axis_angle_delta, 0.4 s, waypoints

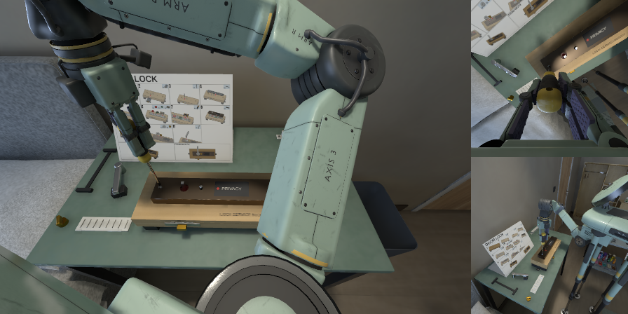R 405 311 287, 1 0 -100, -22 -97 0, 31. Base. Head 22 48. Camera 229 29 533, 62 25 -74, 37 -93 0

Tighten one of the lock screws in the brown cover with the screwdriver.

position: 0.1 0.1 0.1; rotation: -0.01 0.00 1.00 50.1; gripper: 0.0
base: 0.0 0.0 0.0
head: -0.2 -0.1
